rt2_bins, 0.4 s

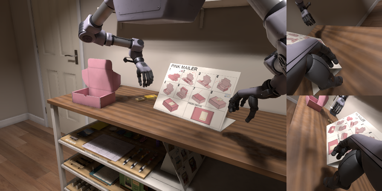R 239 -240 938, 5 20 -98, 25 94 21, 58, tips 15 10 124, 24 83 125, 5 83 125, -14 83 122, -36 84 109. L 258 359 938, -1 -7 -100, 15 99 -7, 32, tips 15 -24 125, 23 -70 126, 5 -70 126, -13 -70 122, -33 -71 110. Base. Camera -508 -515 1217, 63 72 -29, 75 -66 2

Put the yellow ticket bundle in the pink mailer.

0 128 128 128 128 128 128 101 128 128 128 128 128 128 128 128 128 128 128 128 128 128 128 142 136 122 130 127 124 164 128 130 128 128 126 128 128 126 128 128 126 128 128 127 128 128 128 128
